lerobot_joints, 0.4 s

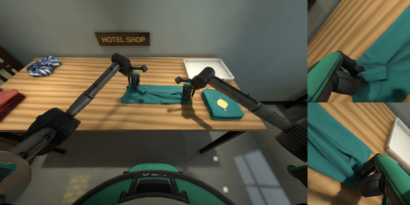R joints 47 46 -53 100 42 -75 44, 516 -192 837, -21 0 -98, 98 1 -21, 0, tips 16 45 122, 19 59 126, 4 54 125, -13 50 122, -28 52 109. L joints 50 21 -41 79 34 -80 20, 587 115 858, -21 5 -98, -95 23 21, 0, tips 17 -44 122, 21 -56 125, 5 -55 124, -13 -51 122, -28 -53 109. Torso joints 278. Base. Head 0 48. Camera 117 0 1323, 60 0 -80, 0 -100 0
{"right_j1.pos": 46.8, "right_j2.pos": 45.7, "right_j3.pos": -53.3, "right_j4.pos": 100.3, "right_j5.pos": 41.8, "right_j6.pos": -74.9, "right_j7.pos": 44.0, "right_grip.pos": 0, "right_thumb_x.pos": 16.2, "right_thumb_y.pos": 44.8, "right_thumb_z.pos": 121.9, "right_index_x.pos": 18.5, "right_index_y.pos": 58.7, "right_index_z.pos": 126.1, "right_middle_x.pos": 3.9, "right_middle_y.pos": 53.9, "right_middle_z.pos": 124.8, "right_ring_x.pos": -12.7, "right_ring_y.pos": 49.8, "right_ring_z.pos": 121.7, "right_little_x.pos": -27.7, "right_little_y.pos": 51.6, "right_little_z.pos": 109.4, "left_j1.pos": 50.3, "left_j2.pos": 20.8, "left_j3.pos": -41.4, "left_j4.pos": 78.9, "left_j5.pos": 34.2, "left_j6.pos": -79.9, "left_j7.pos": 19.9, "left_grip.pos": 0, "left_thumb_x.pos": 16.6, "left_thumb_y.pos": -43.6, "left_thumb_z.pos": 121.9, "left_index_x.pos": 21.4, "left_index_y.pos": -56.4, "left_index_z.pos": 125.0, "left_middle_x.pos": 4.5, "left_middle_y.pos": -54.7, "left_middle_z.pos": 124.2, "left_ring_x.pos": -12.9, "left_ring_y.pos": -51.3, "left_ring_z.pos": 121.8, "left_little_x.pos": -27.7, "left_little_y.pos": -53.3, "left_little_z.pos": 109.2, "t1.pos": 277.8, "forward.pos": 0.0, "left.pos": 0.0, "turn_left.pos": 0.0, "pan.pos": 0.0, "tilt.pos": 48.1}

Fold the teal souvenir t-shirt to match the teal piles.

{"right_j1.pos": 46.7, "right_j2.pos": 45.7, "right_j3.pos": -53.4, "right_j4.pos": 100.1, "right_j5.pos": 41.6, "right_j6.pos": -74.7, "right_j7.pos": 44.0, "right_grip.pos": 0, "right_thumb_x.pos": 19.1, "right_thumb_y.pos": 67.1, "right_thumb_z.pos": 110.6, "right_index_x.pos": 19.5, "right_index_y.pos": 38.9, "right_index_z.pos": 118.1, "right_middle_x.pos": 4.4, "right_middle_y.pos": 47.0, "right_middle_z.pos": 121.5, "right_ring_x.pos": -12.7, "right_ring_y.pos": 49.8, "right_ring_z.pos": 121.7, "right_little_x.pos": -27.6, "right_little_y.pos": 51.6, "right_little_z.pos": 109.4, "left_j1.pos": 50.2, "left_j2.pos": 20.7, "left_j3.pos": -41.5, "left_j4.pos": 78.1, "left_j5.pos": 34.0, "left_j6.pos": -78.8, "left_j7.pos": 19.5, "left_grip.pos": 0, "left_thumb_x.pos": 18.8, "left_thumb_y.pos": -66.2, "left_thumb_z.pos": 110.6, "left_index_x.pos": 20.0, "left_index_y.pos": -40.5, "left_index_z.pos": 118.0, "left_middle_x.pos": 4.8, "left_middle_y.pos": -48.3, "left_middle_z.pos": 121.2, "left_ring_x.pos": -12.9, "left_ring_y.pos": -51.8, "left_ring_z.pos": 121.8, "left_little_x.pos": -27.7, "left_little_y.pos": -53.3, "left_little_z.pos": 109.2, "t1.pos": 277.8, "forward.pos": 0.0, "left.pos": 0.0, "turn_left.pos": 0.0, "pan.pos": 0.0, "tilt.pos": 48.0}
